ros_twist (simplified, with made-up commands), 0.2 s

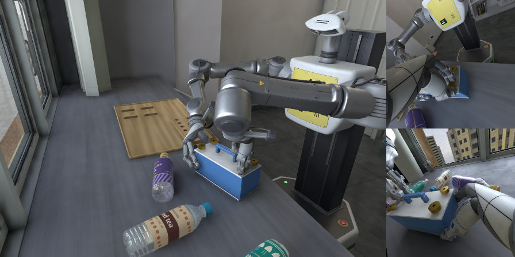R 673 62 40, -16 80 -58, 98 20 0, 85, tips 10 0 134, 26 103 137, 8 98 136, -11 46 60. L 664 233 109, 1 -1 -100, 77 64 0, 15, tips 16 -36 134, 26 -65 135, 6 -68 136, -11 -47 60. Base. Camera 1076 702 521, -43 -79 -43, -88 48 0

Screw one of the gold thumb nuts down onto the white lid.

right_twist: {linear: {x: 0.000, y: 0.000, z: 0.000}, angular: {x: 0.00, y: 0.00, z: 0.00}}
right_gripper: {position: 0.070}
right_thumb: {thumb_x: 0.000, thumb_y: 0.000, thumb_z: 0.000}
right_index: {index_x: 0.000, index_y: 0.000, index_z: 0.000}
right_middle: {middle_x: 0.000, middle_y: 0.000, middle_z: 0.000}
right_ring: {ring_x: 0.000, ring_y: 0.000, ring_z: 0.000}
left_twist: {linear: {x: 0.004, y: 0.000, z: 0.005}, angular: {x: 0.00, y: 0.00, z: 0.00}}
left_gripper: {position: 0.001}
left_thumb: {thumb_x: 0.005, thumb_y: 0.070, thumb_z: 0.025}
left_index: {index_x: 0.009, index_y: -0.036, index_z: 0.011}
left_middle: {middle_x: 0.002, middle_y: -0.048, middle_z: 0.021}
left_ring: {ring_x: 0.000, ring_y: 0.000, ring_z: 0.000}
cmd_vel: {linear: {x: 0.000, y: 0.000}, angular: {z: 0.00}}
